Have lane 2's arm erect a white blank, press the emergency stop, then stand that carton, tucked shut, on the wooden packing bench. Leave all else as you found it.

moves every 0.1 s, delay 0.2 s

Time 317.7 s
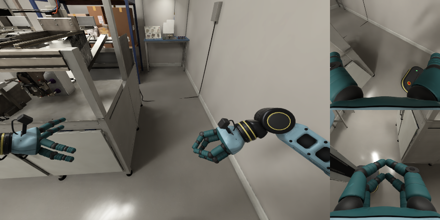C540 R529588302421561494493500600000t519495630i519508630m481507631r481494630e619577251 L411588317563553557567500426112t519594613i519407614m481407614r481593614e388600223 E500540

B498473501
B498477500
B499480500
B499484500
B499487501
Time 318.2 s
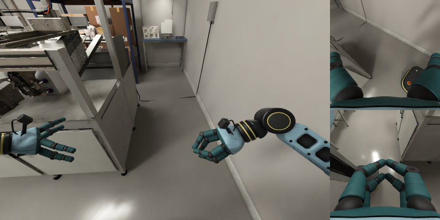C540 R529588302421561494493500600000t519495630i519508630m481507631r481494630e620577251 L411588317563553557567500426112t519594613i519407614m481407614r481593614e388600222 E500540

B499490500
B500493500
hold
hold
hold
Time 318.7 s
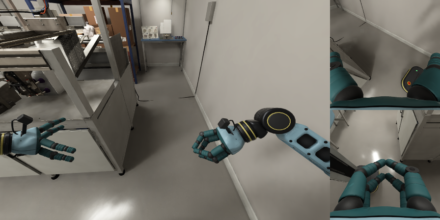C540 R529588302421561494493500600000t519495630i519508630m481507631r481494630e621577251 L411588317563553557567500426112t519594613i519407614m481407614r481593614e389600223 E500540

hold
hold
hold
hold
hold
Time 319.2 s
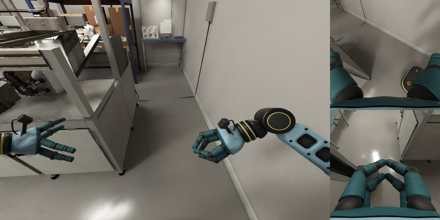C540 R529588302421561494493500600000t519495630i519508630m481507631r481494630e621577251 L411588317563553557567500426112t519594613i519407614m481407614r481593614e390600222 E500540

hold
B502498502
B508493507
B515486513
B521480519
B527475525
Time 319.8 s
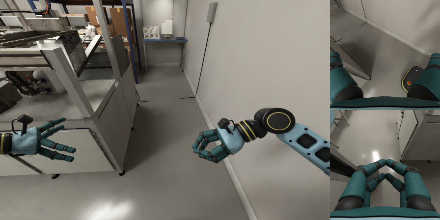C540 R529588303421562495493500600000t519495630i519508630m481507631r481494630e622578251 L412588318563553557567500426112t519594613i519407614m481407614r481593614e390600223 E500540

B533470530
B538466535
B543462538
Rm500496499 B547459541
B549457544
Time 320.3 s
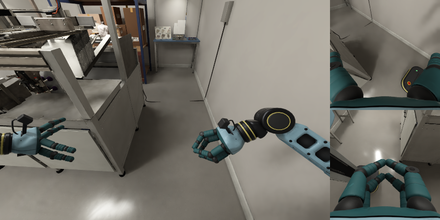C540 R529588302421561494493500600000t519495630i519508630m481507631r481494630e620577248 L412588317563553557567500426112t519594613i519407614m481407614r481593614e388600222 E500540

Rt500501499m500496498 B551455546
B553454547
B553454548
Ri500497499 B552455547
B550456545
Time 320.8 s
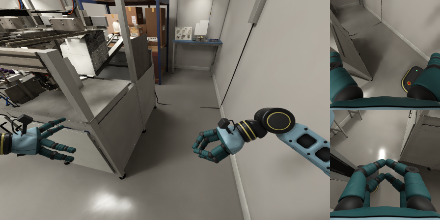C540 R529588302421561494493500600000t519495630i519508630m481506631r481493630e619577247 L411588317563553557567500426112t519594613i519407614m481407614r481593614e387600222 E500540

B548458543
Rt500502500 B545460540
B541464536
B536468532
B530473528
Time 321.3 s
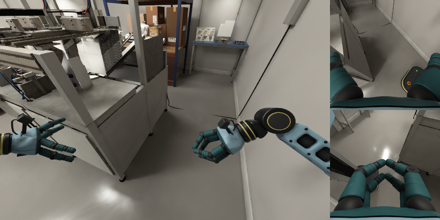C540 R529589302421561494493500600000t519495630i519508630m481506630r481493630e619577247 L411588317563553557567500426112t519594613i519407614m481407614r481593614e387600221 E500540

Rt500502499i500496499 B524478523
B518483517
B511489510
B505495504
B503497502
